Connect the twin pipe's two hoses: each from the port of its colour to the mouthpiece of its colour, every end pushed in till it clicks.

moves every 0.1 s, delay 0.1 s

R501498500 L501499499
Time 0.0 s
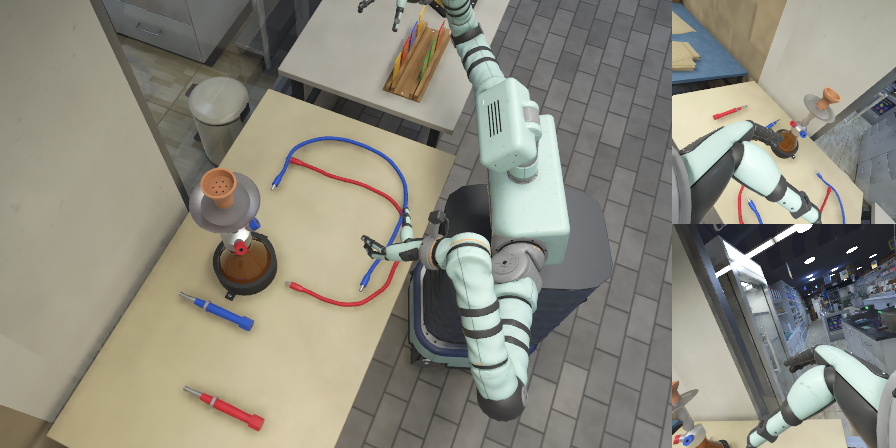C563 R525755521445537425417485554081t513490603i518589604m503590605e595809562 L524755378473540588579457544081t513510603i518411604m503411605e578778300

R505494495501501501500
R512486488503502501500
R519477480505502502500
R524470474506503503500
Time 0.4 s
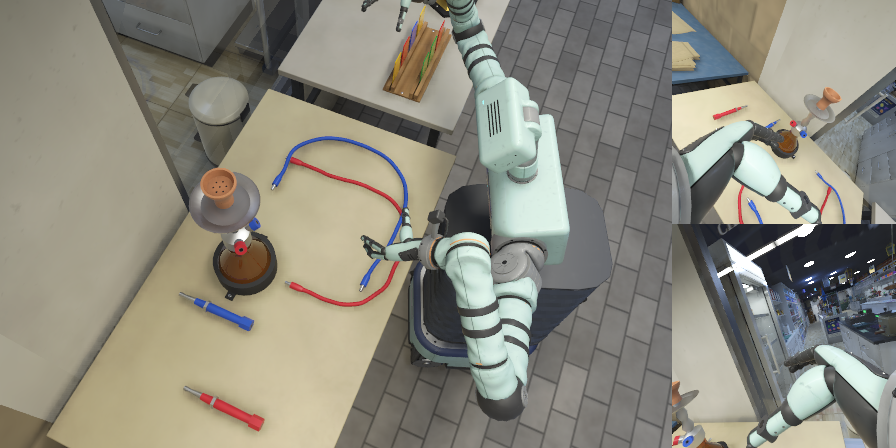C563 R529749516442539428419481555081t513490603i518589604m503590605e596802562 L524755378473540588579457544081t513510603i518411604m503411605e578778300

R527467470507504503500 L502499499
R528466469507504504500
R528466470507504504500
R528466470507504503500
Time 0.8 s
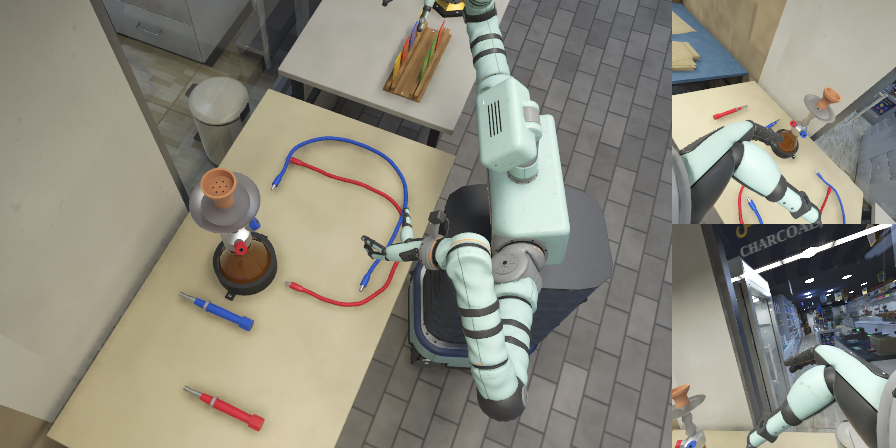C563 R541735503435544437424471558081t513490603i518589604m503590605e601782560 L524755378473540588579457544081t513510603i518411604m503411605e578778300

R527467471507504503500
R526468472507503504500
R523473476505503504500
R517479482504502503500
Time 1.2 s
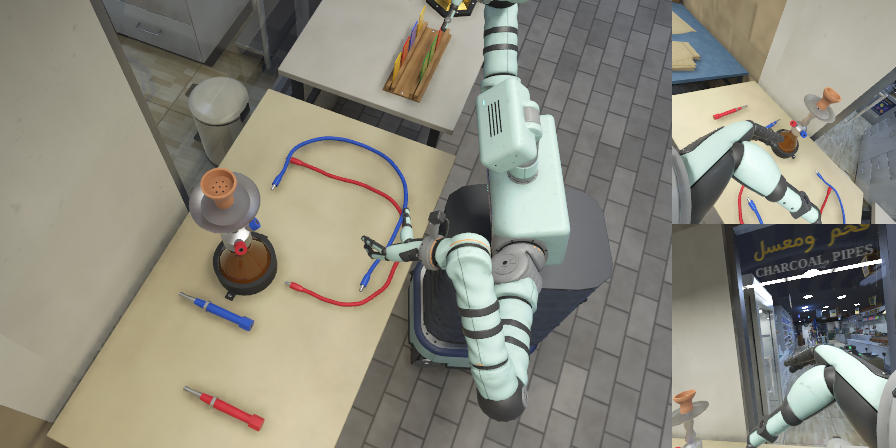C563 R551722491430546446429462559081t513490603i518589604m503590605e610763553 L524755378473540588579457544081t513510603i518411604m503411605e578778300

R510487490
R505495497501500501500
hold
R501499501500500500500
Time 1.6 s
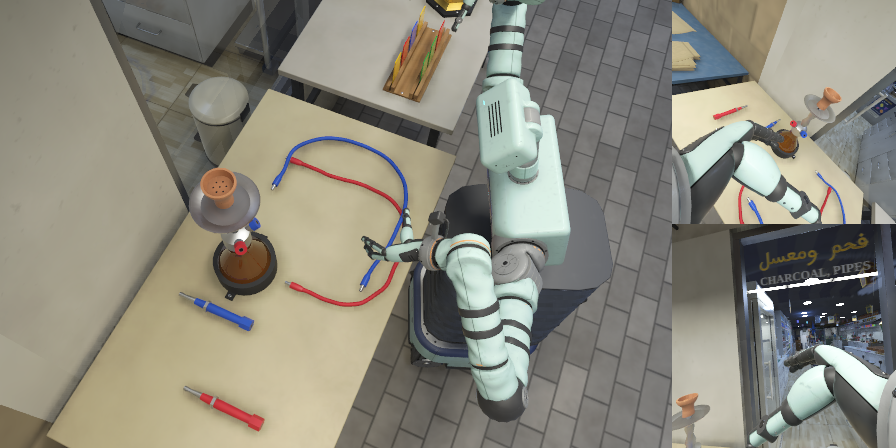C563 R554719488429547448430459559081t513490603i518589604m503590605e612760551 L524756378473540588579457544081t513510603i518411604m503411605e578778300

hold
R501499500 L501499500
Re500498502 L501500500e499500499
R500500500e501496504 Le500499498
Re502494506 Le501498498
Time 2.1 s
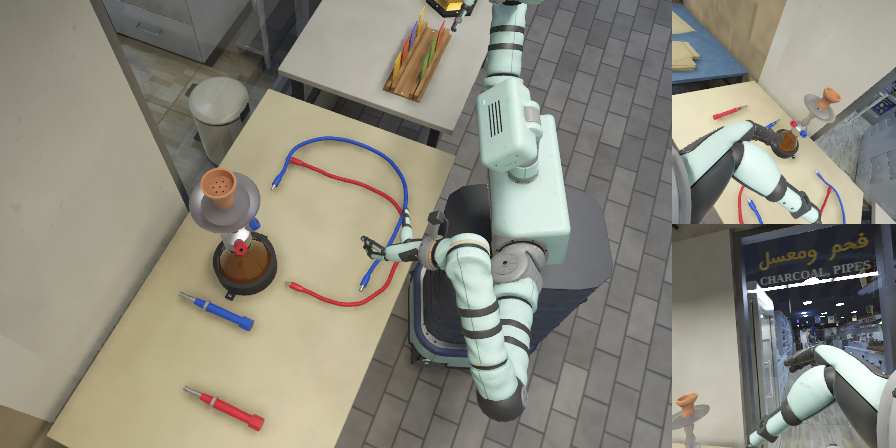C563 R553719488429547448430459559081t513490603i518589604m503590605e612759551 L524756378473540588579457543081t513510603i518411604m503411605e578777299

Re502493507 Le501498498
Re502492507 Le502497498
Re503491507 Le503496498
Re503491506 Le504496498
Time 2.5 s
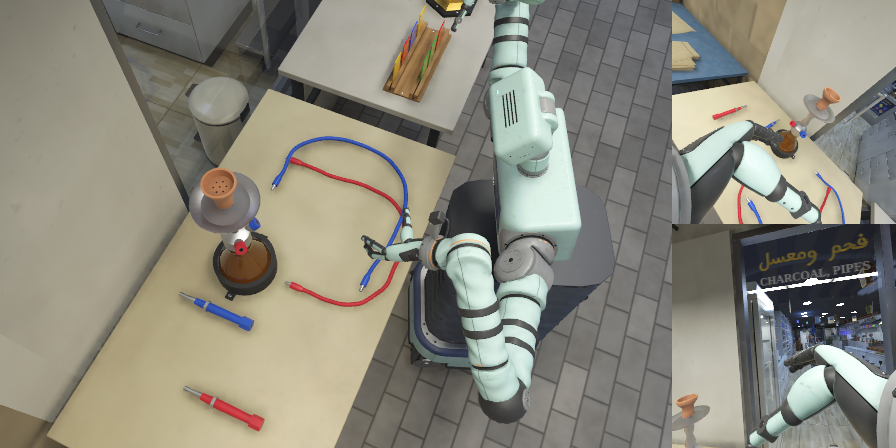C563 R553719488429547448430459559081t513490603i518589604m503590605e614755554 L524756378473539588579457543081t513510603i518411604m503411605e579776298

R501499500e502492506 Le505495498
Re502493505 L501499500e505495499
R502499501e502493504 Le504496499
R502498501e502495503
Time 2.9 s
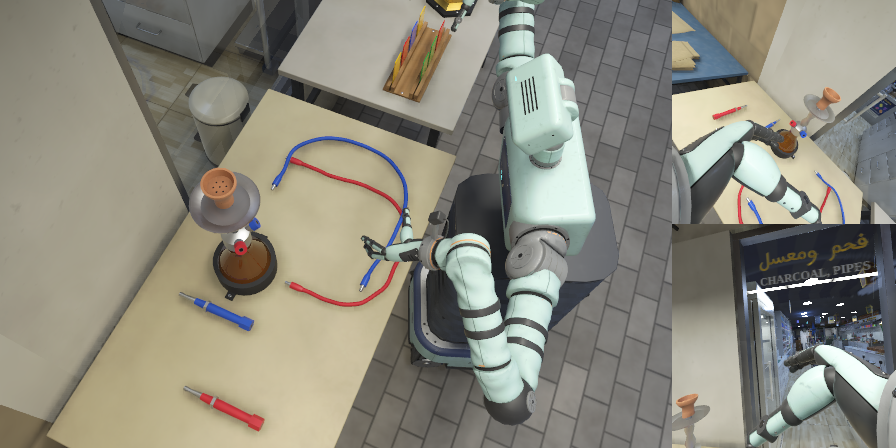C563 R553719488429547448430459559081t513490603i518589604m503590605e614752557 L524755378473539588579457543081t513510603i518411604m503411605e581774298

Re501496500 L502498500
hold
hold
hold
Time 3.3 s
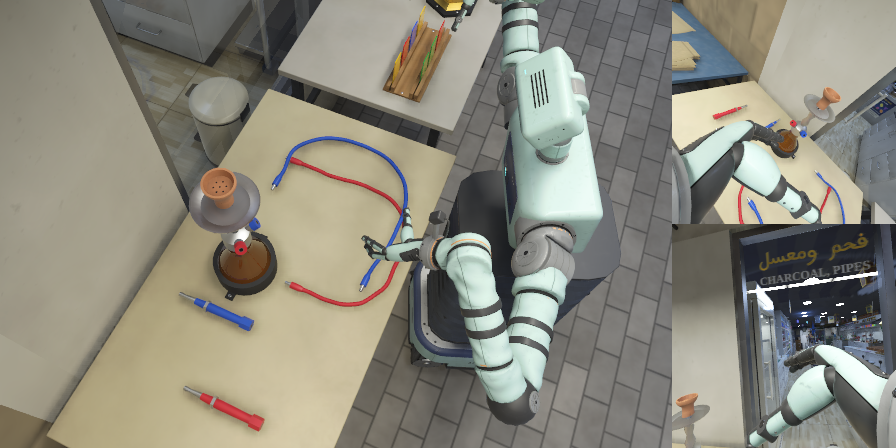C563 R554719488429547448430459559081t513490603i518589604m503590605e615751557 L524756378473540588579457543081t513510603i518411604m503411605e581774297

B500505496
L502498500 B500513490
B499521482
B499529475
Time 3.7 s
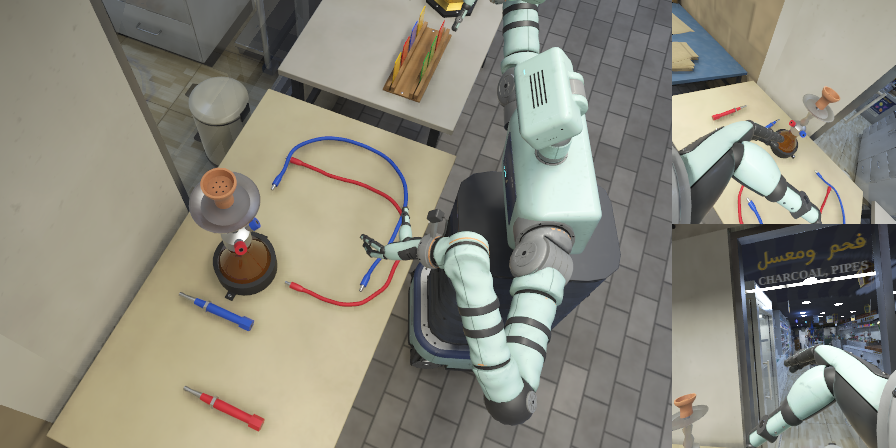C563 R555719488428547449431460560081t513490603i518589604m503590605e619751552 L523755378475540588580458542081t513510603i518411604m503411605e577774294

B499538469
B499545463
B500551458
B500557453
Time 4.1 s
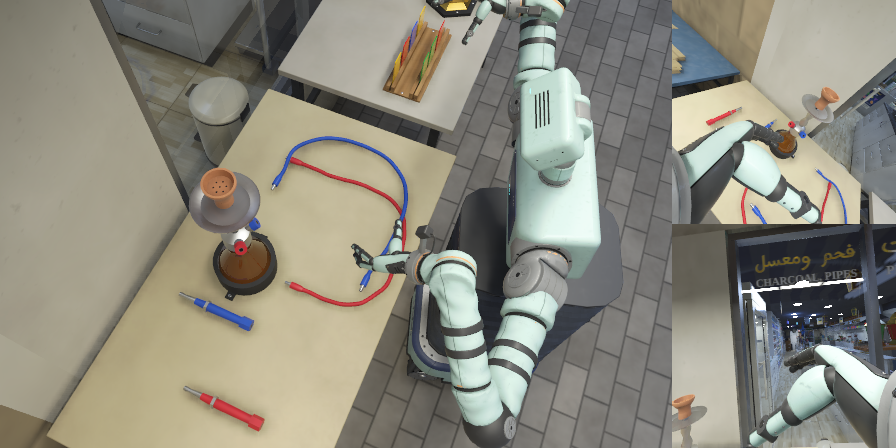C563 R561719476423547457438459567081t513490603i518589604m503590605e632751533 L517755370484540590584457533081t513510603i518411604m503411605e561774281

B500561449
B500564447
B500567445
B500568444
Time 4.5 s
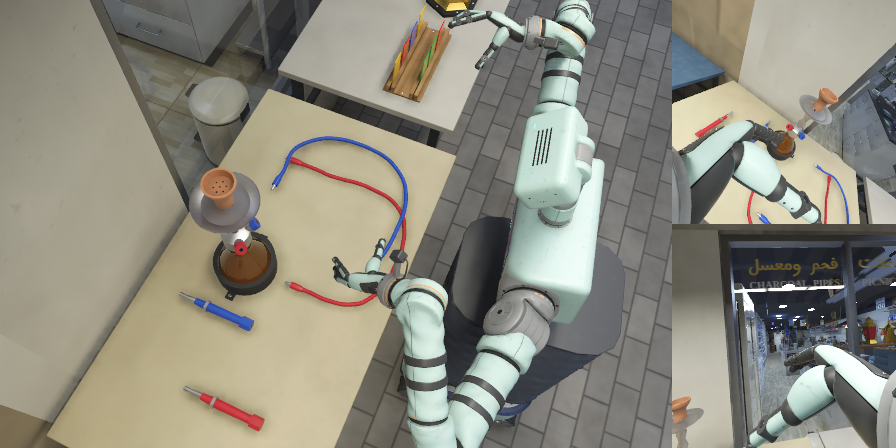C563 R567719459417547470449459576081t513490603i518589604m503590605e646751503 L507755361499540592588457520081t513510603i518411604m503411605e536774266

B500568444
B500567445
B501564447
B501560450
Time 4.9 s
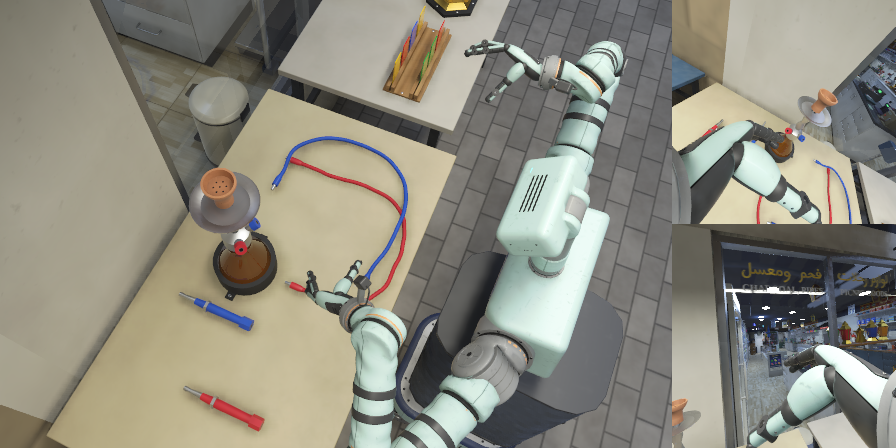C563 R570719438413547485463459583081t513490603i518589604m503590605e656751469 L495755352515540591590457504081t513510603i518411604m503411605e507774254

B500555454
B499550458
B499543464
R504499501 B499536470
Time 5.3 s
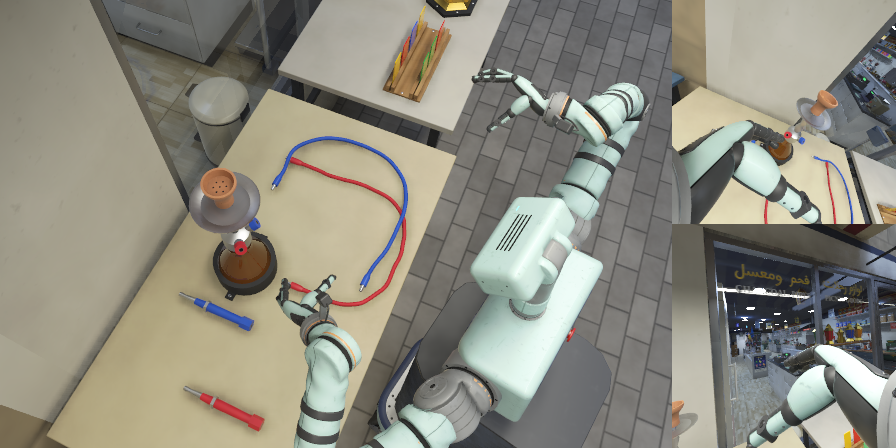C563 R570719422412547497475459588081t513490603i518589604m503590605e660751443 L483756348527540588590457491081t513510603i518411604m503411605e484773249

B500528477
B500519484
B500510491
hold
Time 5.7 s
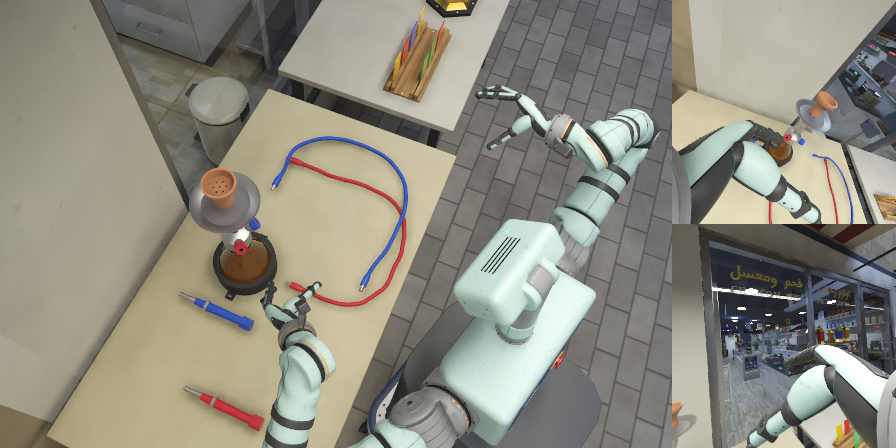C563 R569719415412547503481459589081t513490603i518589604m503590605e661752432 L478756346533540586589457486081t513510603i518411604m503411605e474773248

hold
hold
hold
hold
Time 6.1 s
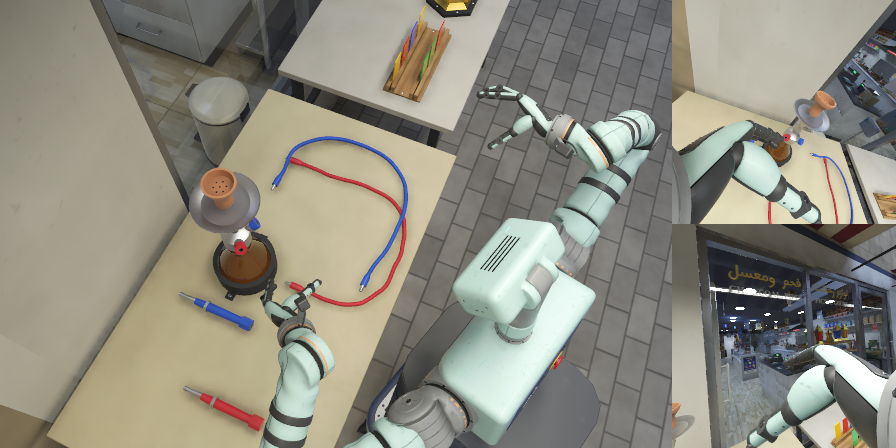C563 R571719416412547503481459589081t513490603i518589604m503590605e661751432 L479755347533540586589457485081t513510603i518411604m503411605e474774248

L499499498
hold
hold
hold
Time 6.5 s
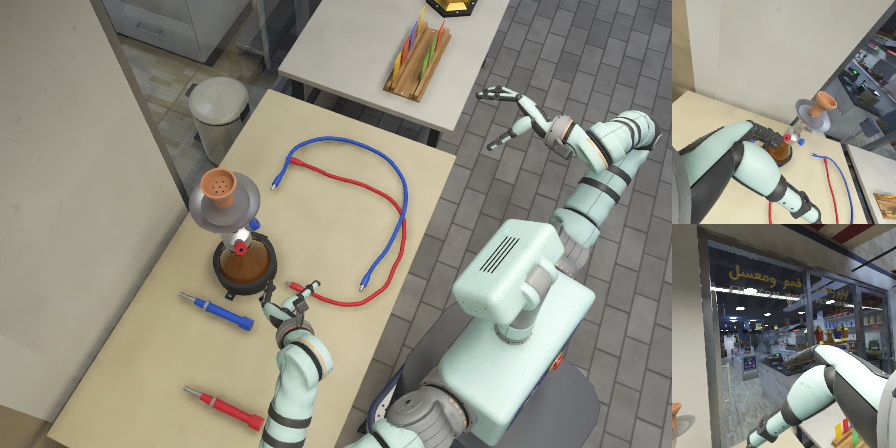C563 R570719415412547503481459589081t513490603i518589604m503590605e661751432 L478755346533540586589457485081t513510603i518411604m503411605e474774248

hold
hold
R498501499497498501500
R494505500492496501500
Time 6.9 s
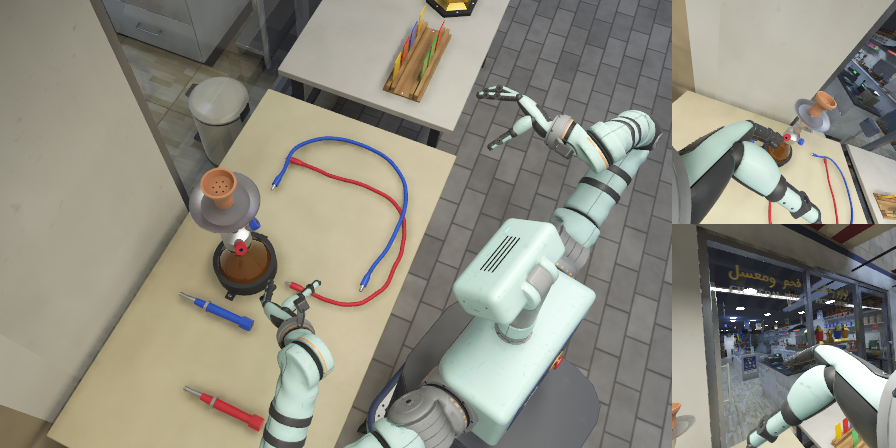C563 R570719415412547502481460589081t513490603i518589604m503590605e661752432 L479755347533540586589457485081t513510603i518411604m503411605e474774248

R490509500485493502500
R486512499478490504500
R482515497471487505500
R480516494463484506500e492521514
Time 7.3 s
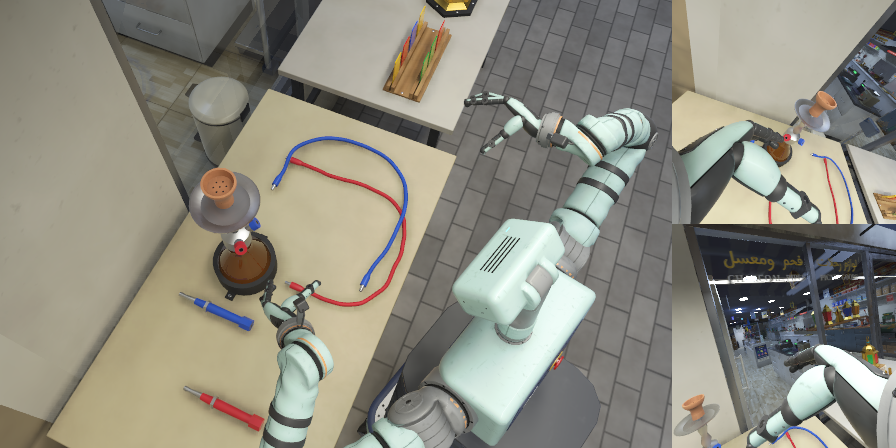C563 R564724414411540479470484594081t513490603i518589604m503590605e660756435 L479755347533540586589457485081t513510603i518411604m503411605e474774248

R478516492454482506500e489525516
R477514490445481506500
R477510489436481505500
R477506492427481503500e481534516
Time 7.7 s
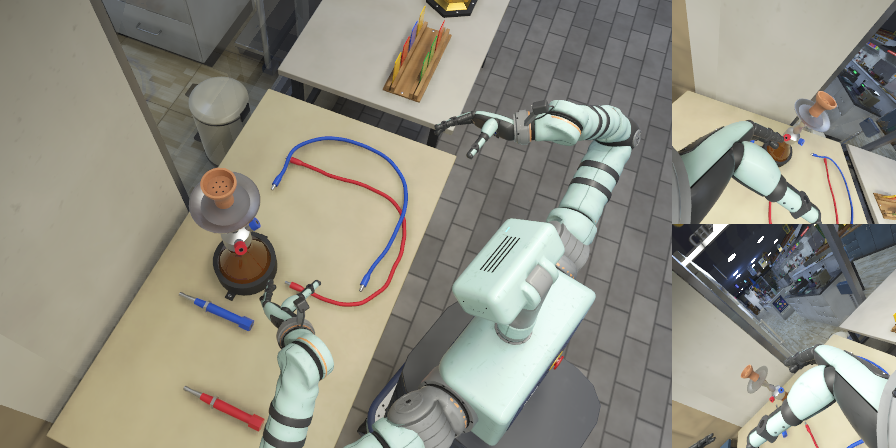C563 R554730409421498439445546570081t513490603i518589604m503590605e654768442 L479755347533540586589457486081t513510603i518411604m503411605e474774248

R476503499418480499500e480537515
R474503509411480495500e477538513
R468508519405481490500e473538511
R461521528401481484500e468539508
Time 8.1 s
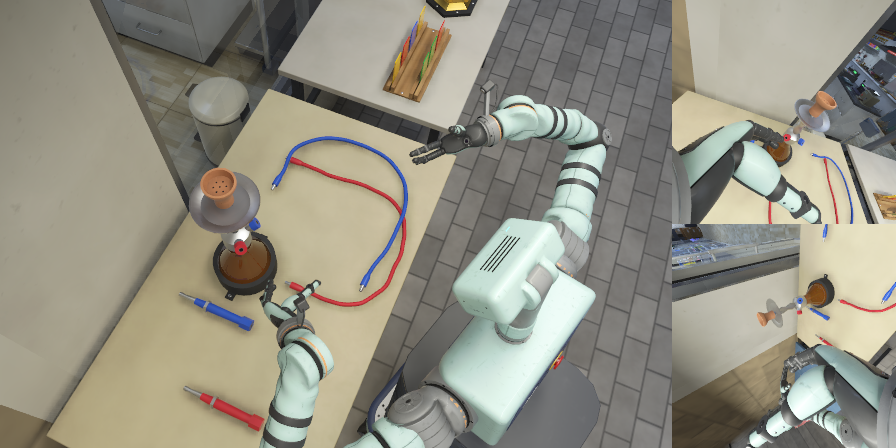C563 R542730412434431469443572460081t513490603i518589604m503590605e643783448 L479756347533540586589457486081t513510603i518411604m503411605e474774248

R453539531399481479500
R447560528400484475500
R445579519404489472500
R450593507412495470500e467528497
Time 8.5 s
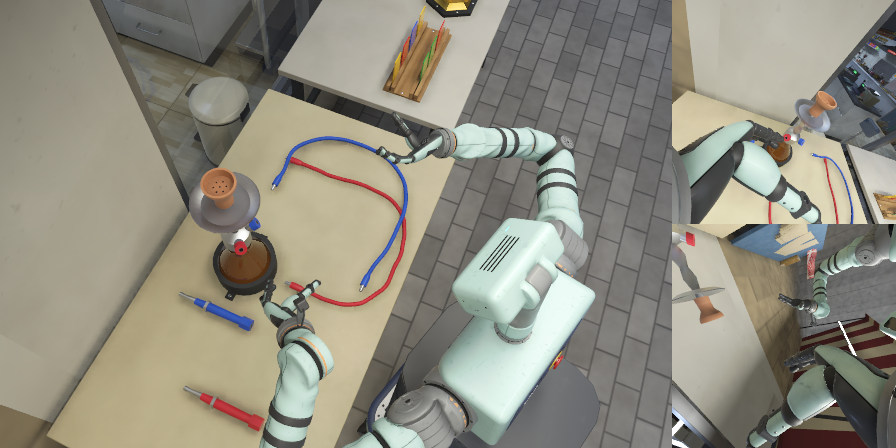C563 R519752428413472541470464412081t513490603i518589604m503590605e628801448 L478755347533540586589457486081t513510603i518411604m503411605e474773248

R459602495423502469500e469522496
R472604486436509468500e471518495
R486601480448513467500e473515494
R499594475459515467500e475512494
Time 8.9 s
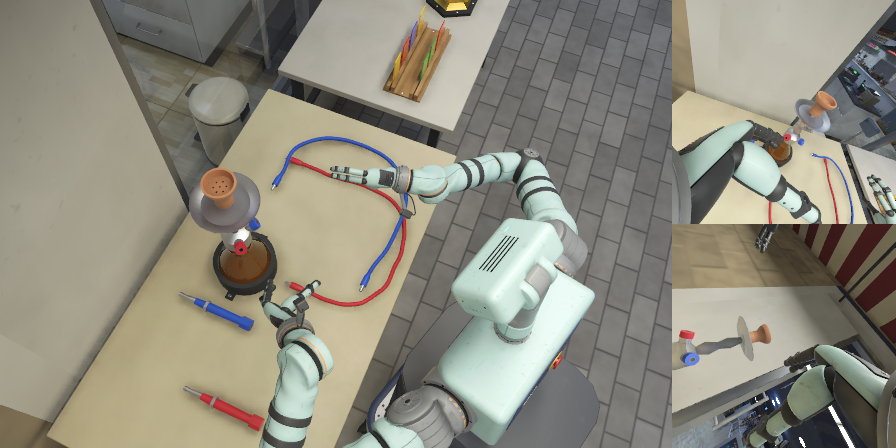C563 R503800425423557529438423488081t513490603i518589604m503590605e616811446 L478755347533540586589457486081t513510603i518411604m503411605e474773248

R510584473469515468500e476510494
R518573473477514469500e478509494
R523562475484513472500e480506494
R525550477490512475500e482505494
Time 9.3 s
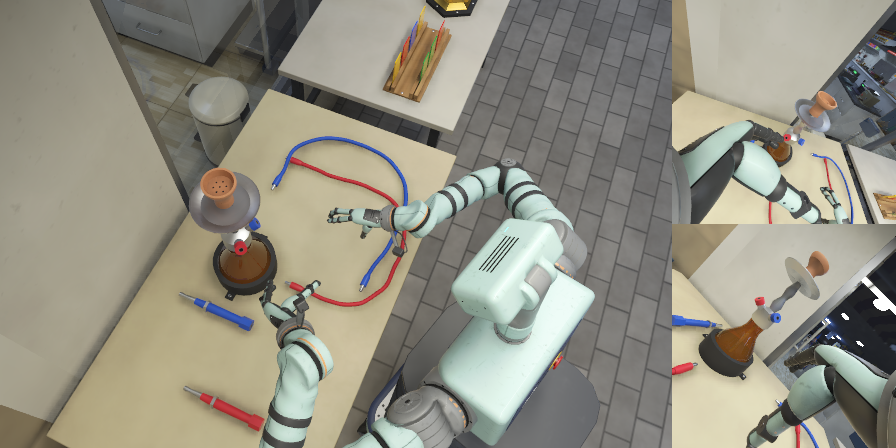C563 R509838413464593507413463533081t513490603i518589604m503590605e607815443 L478755346533540586589457486081t513510603i518411604m503411605e474773248

R524540480495510479500e483505493
R522531484498507482500e486505494
R519522488499505486500e489504496
R515515492499504490500e491502497
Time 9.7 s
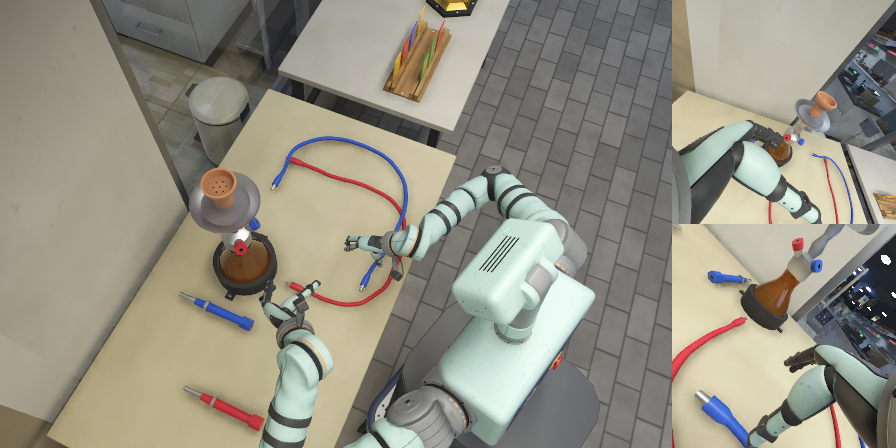C563 R520856404493600503412493547081t513490603i518589604m503590605e601818440 L478755346533540586589457485081t513510603i518411604m503411605e474774248

R509508495500502493500
R505502498
hold
hold
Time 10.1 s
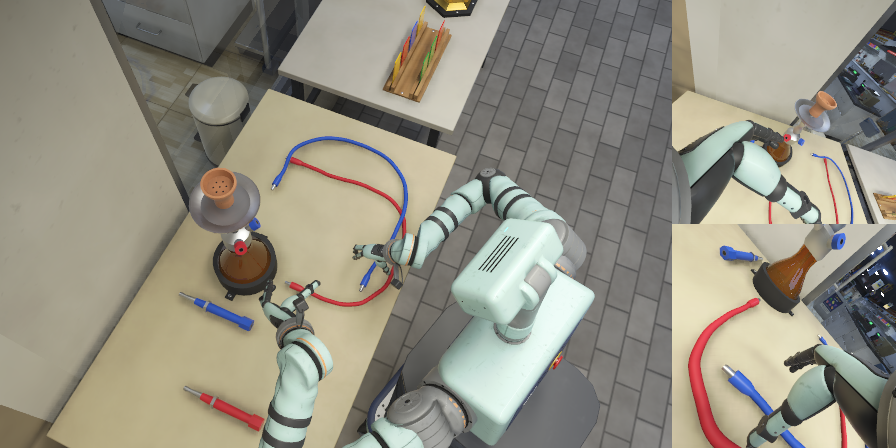C563 R524860402502600503413500549081t513490603i518589604m503590605e600818439 L478755346533540586589457485081t513510603i518411604m503411605e474774248

hold
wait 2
R501498500
R502497500
hold
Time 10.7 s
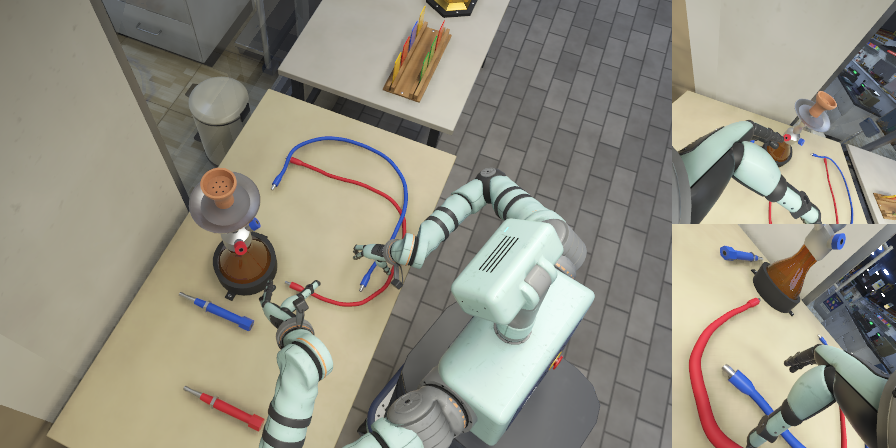C563 R524859402502600503413500549081t513490603i518589604m503590605e600818439 L478755346533540586589457485081t513510603i518411604m503411605e474774248

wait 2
Rt500505501i500495501m500494500
Rt500511501i500489501m500489500
Rt500511501i500488501m500488500
Rt500512500i500488500m500488500
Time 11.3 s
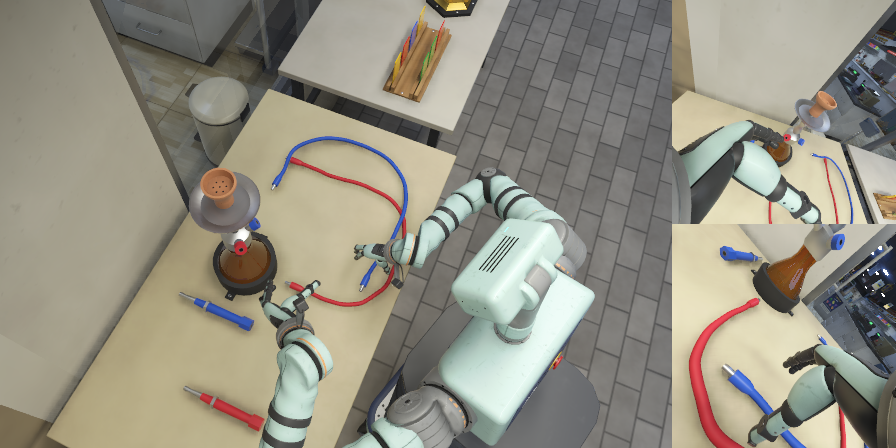C563 R524859402502600503413500549072t513497605i518581606m503582605e600818439 L478755346533540586589457485081t513510603i518411604m503411605e474774248

Rt500511500i500489500m500488500
Rt500512500i500489500m500488500
Rt500512500i500489500m500488500
Rt500506500i500497500m500498500
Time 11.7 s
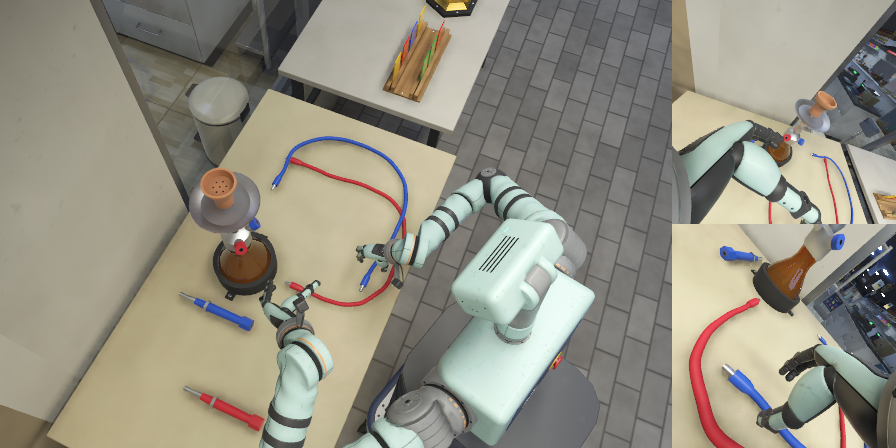C563 R524859402502600503413500549045t513510605i518567606m504567605e600818439 L478755346533540586589457485081t513510603i518411604m503411605e474774248

Rt501522495i500487497m500494498
Rt500501500i500497500m500497500
Rt500506499i500494499m500496500
Rt502519494i499486496m500490498
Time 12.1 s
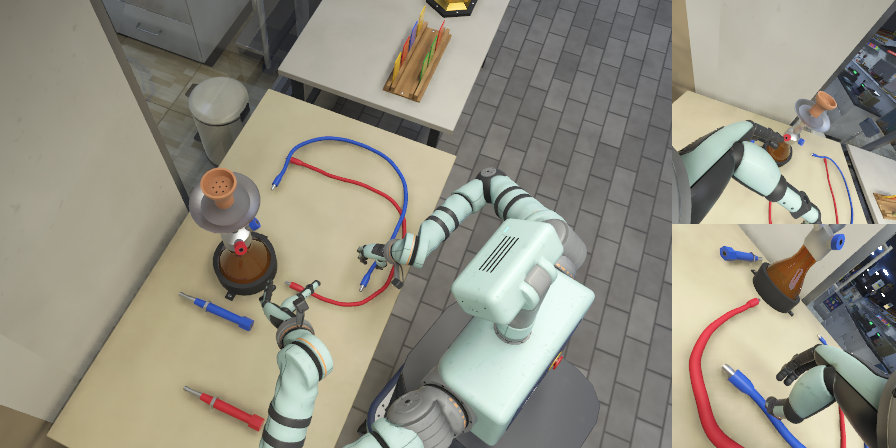C563 R524859402502600503413500549025t513523603i518558605m504561605e600818439 L478755346533540586589457485081t513510603i518411604m503411605e474774248

R500505499499499500500t500497501i500502501m500500501
R498518499498496501500m500502501
R498525499498494502500t499486503i501510502
R500526499
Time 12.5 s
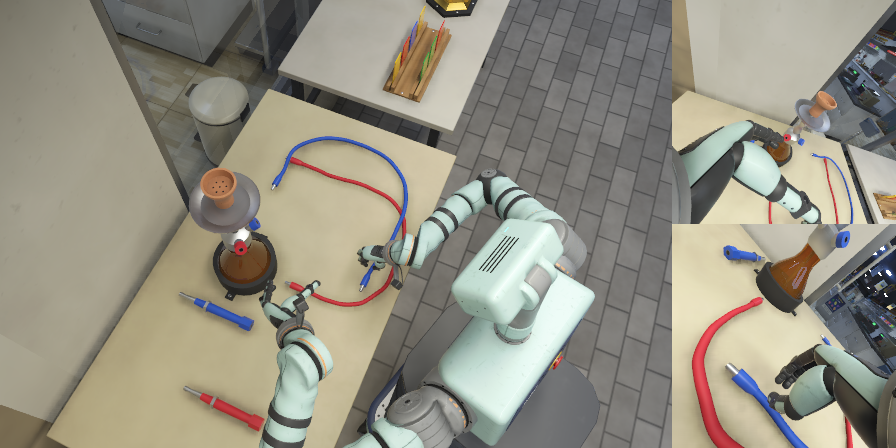C563 R523865402501600501411500545024t513522604i518558606m504560605e602820439 L478755346533540586589457485081t513510603i518411604m503411605e474774248

R501519499499499501500
R501508499
hold
hold
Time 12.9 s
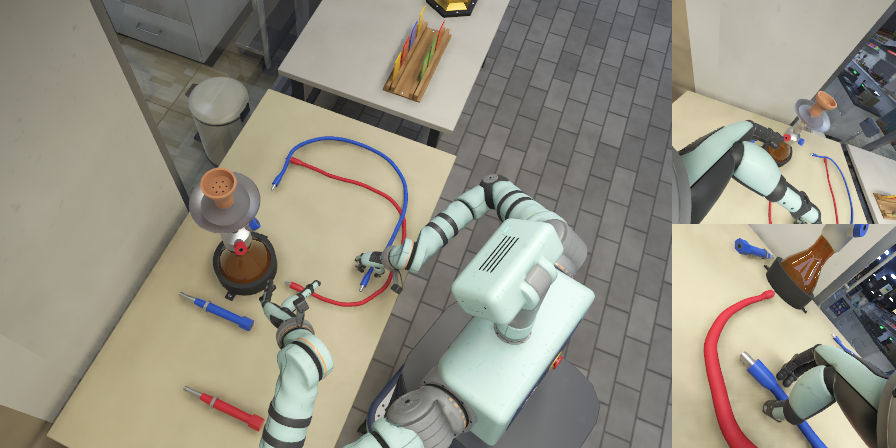C563 R523871402500600500410500544029t513518604i518561605m504560605e603823437 L478755346533540586589457485081t513510603i518411604m503411605e474774248

Rt500505500i500496500m500495500
hold
Rt500505500i500496500m500495500
Rt500504500i500496500m500495500
Rt500504500i500496500m500495500
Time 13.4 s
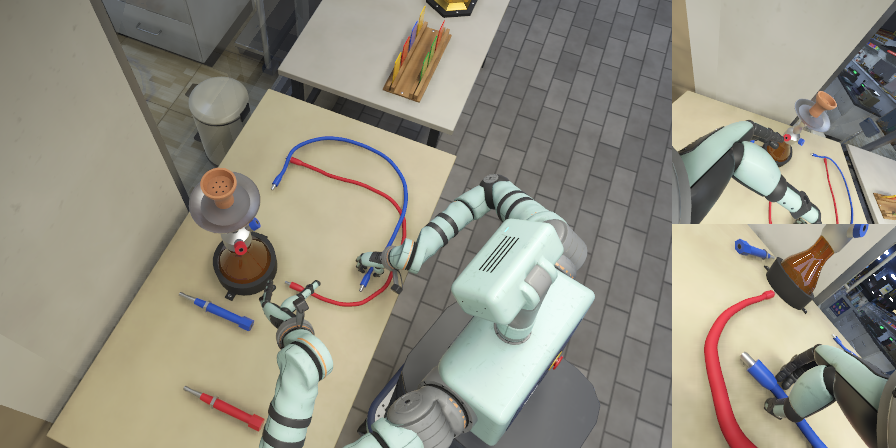C563 R523871402500600500410500544021t513522604i518556605m504556605e603823437 L478755346533540586589457485081t513510603i518411604m503411605e474774248

Rt500504500i500496500m500495500
Rt500505500i500496500m500495500
Rt500505500i500496500m500495500
Rt500506500i500495500m500494500
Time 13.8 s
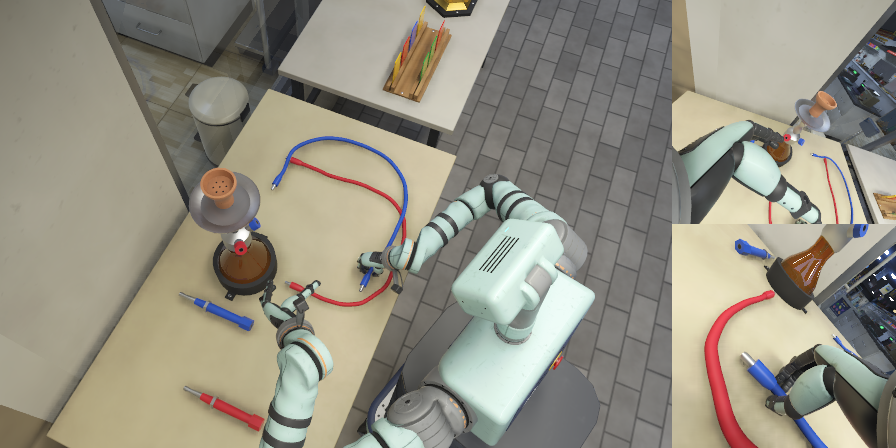C563 R523871402500600500410500544012t513526605i518552605m504550606e603822437 L478755346533540586589457485081t513510603i518411604m503411605e474774248

R501500500t500506499i500495500m500494499
Rt500508499i500495500m500493499
Rt500503499i500494500m500497499
Rt501513496i499493497m500494497
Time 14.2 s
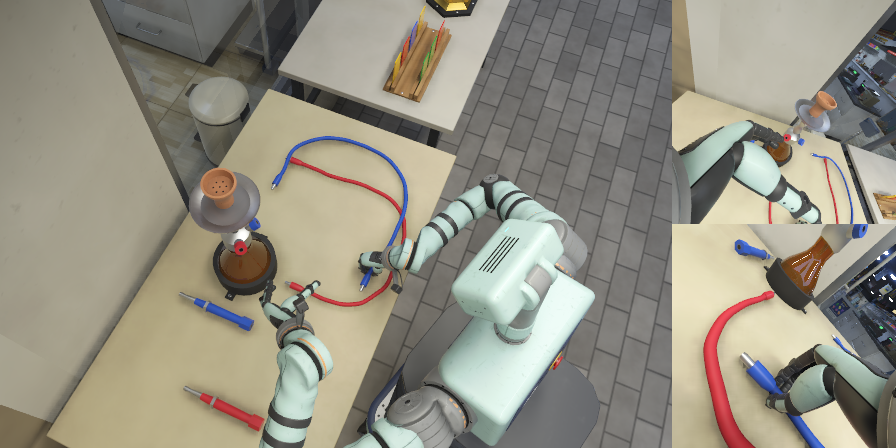C563 R522871402500600500410500544010t513526606i518548606m503548607e603822437 L478755346533540586589457485081t513510603i518411604m503411605e474774248

Rt503533486i498481491m501487494
Rt507547471i497471482m501482489
Rt508550465i497467479m501479488
hold
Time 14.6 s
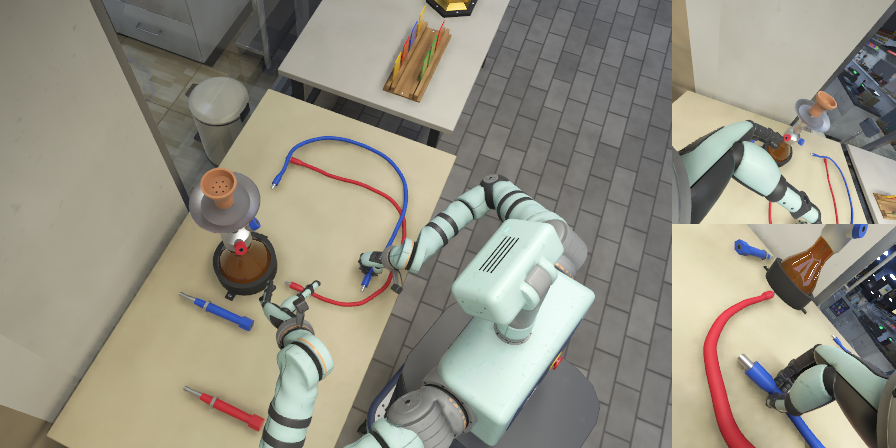C563 R523871402500600500410500544009t513527605i518548606m504548607e603822437 L478755346533540586589457485081t513510603i518411604m503411605e474774248

hold
Ri497467478
Rm501478487
R501501500
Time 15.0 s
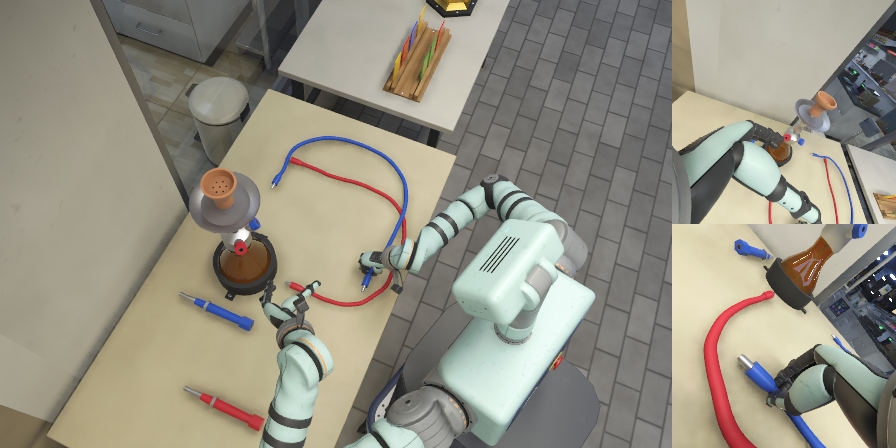C563 R523871402500600500410500544008t513527605i518548606m504548607e603822437 L478755346533540586589457485081t513510603i518411604m503411605e474774248

hold
Ri497466478
hold
hold
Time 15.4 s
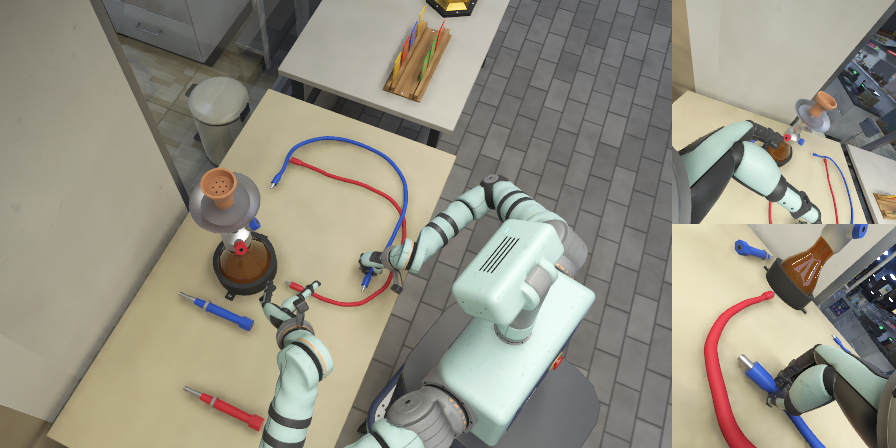C563 R523871402500600500410500544008t513527605i518548606m503548607e603822437 L478755346533540586589457485081t513510603i518411604m503411605e474774248

R501500500
R501496501499500504500
R502490501499500509500
R503484500499501514500t507545472i497470482m501480489e517498504
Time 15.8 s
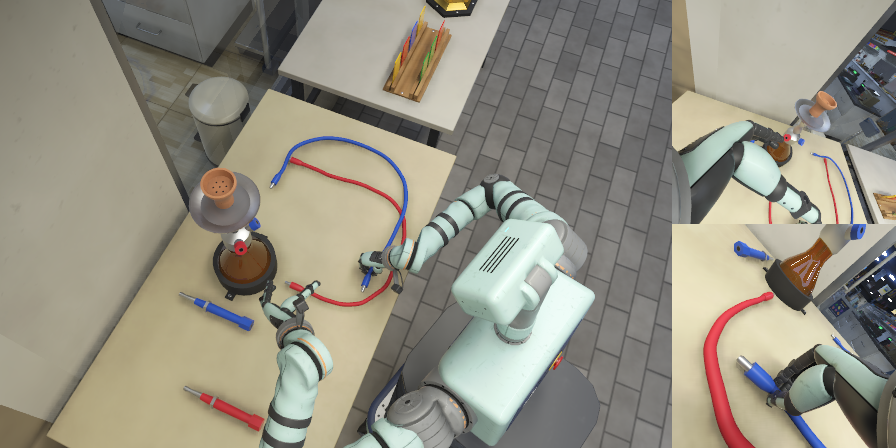C563 R522870402495600499410496544008t513527605i518548606m503548607e606823438 L478756346533540586589457485081t513510603i518411604m503411605e474774248

R503481499499501517500t505540478i498474486m501482491
R502481499500501519500t504534484i498478489m501485492
R500483499501502519500t504536483i498477489m500484492
R500484500501503519500t505540478i497474486m500482490
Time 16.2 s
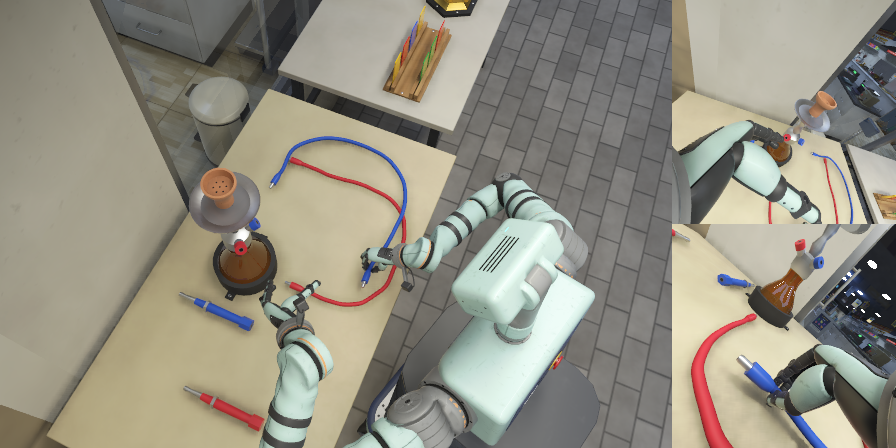C563 R522862402470595499415474545009t513527605i519548606m505548607e615824438 L479755346533540586589457485081t513510603i518411604m503411605e474774248

R499484499501504519500t506544474i497471483m498481489
R499485499502504519500t507547469i497469481m497479488
R498486499502505519500t508550465i497466478m500478487e511513489
R497486498502506519500e507514487
